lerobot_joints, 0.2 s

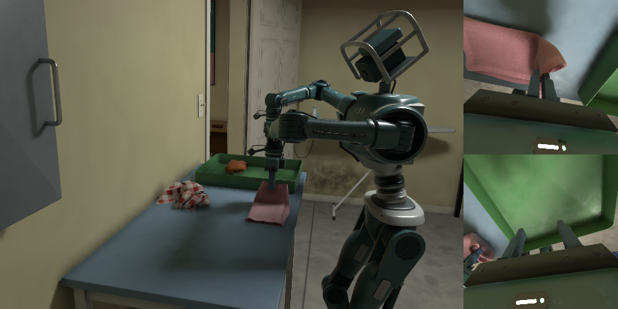R joints 122 67 -122 116 -79 83 -116, 396 -308 159, 0 1 -100, -32 -95 -1, 65. L joints 94 10 -105 97 -88 77 -103, 400 -23 74, 1 3 -100, -16 -99 -3, 6. Torso joints 460. Base. Camera 459 1408 561, 6 -97 -25, -100 -7 2
{"right_j1.pos": 122.5, "right_j2.pos": 66.6, "right_j3.pos": -122.1, "right_j4.pos": 116.1, "right_j5.pos": -79.4, "right_j6.pos": 82.7, "right_j7.pos": -115.9, "right_grip.pos": 59, "left_j1.pos": 94.4, "left_j2.pos": 9.7, "left_j3.pos": -104.5, "left_j4.pos": 96.9, "left_j5.pos": -88.1, "left_j6.pos": 77.2, "left_j7.pos": -102.9, "left_grip.pos": 5, "t1.pos": 460.1, "forward.pos": 0.0, "left.pos": 0.0, "turn_left.pos": 0.0}

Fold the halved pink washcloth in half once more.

{"right_j1.pos": 122.1, "right_j2.pos": 62.1, "right_j3.pos": -122.8, "right_j4.pos": 117.9, "right_j5.pos": -78.3, "right_j6.pos": 78.6, "right_j7.pos": -111.7, "right_grip.pos": 59, "left_j1.pos": 95.9, "left_j2.pos": 17.6, "left_j3.pos": -103.5, "left_j4.pos": 101.8, "left_j5.pos": -86.0, "left_j6.pos": 74.0, "left_j7.pos": -106.4, "left_grip.pos": 4, "t1.pos": 460.8, "forward.pos": 0.0, "left.pos": 0.0, "turn_left.pos": 0.0}
